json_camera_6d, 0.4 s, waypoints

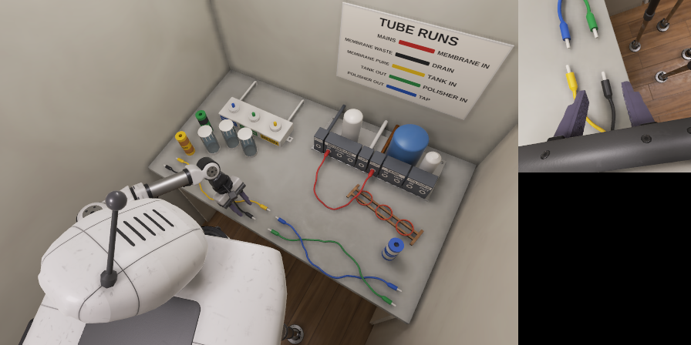R -57 131 1200, 50 65 57, -61 74 -29, 44. Base. Camera 1993, -15 -46 -87
{"arm": {"position": [-0.057, 0.131, 1.200], "rotation": [0.610, 0.205, -0.766, -0.612, 0.735, -0.291], "gripper": 0.044}, "base": [0.000, 0.000, 0.000]}

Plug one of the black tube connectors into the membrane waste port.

{"arm": {"position": [-0.046, 0.151, 1.227], "rotation": [0.660, 0.224, -0.717, -0.585, 0.753, -0.302], "gripper": 0.026}, "base": [0.000, 0.000, 0.000]}
